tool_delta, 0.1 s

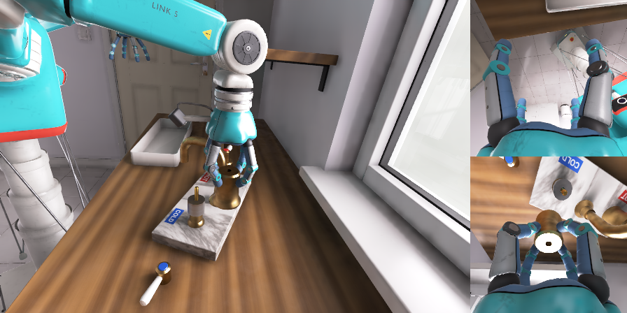R 5 216 361, 1 100 -1, 62 0 79, 39, tips 0 -25 123, 25 0 123, 0 27 122, -27 0 123. L -425 81 1017, 0 100 0, 67 0 -74, 126, tips 0 73 123, 73 0 123, 0 -73 123, -73 0 123. Base. Camera 379, 4 44 90, 100 -9 0

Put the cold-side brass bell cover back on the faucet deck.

R522492479500500484485t500517492i476500488m500477490r522500490 L500500500500500500500 B500500500
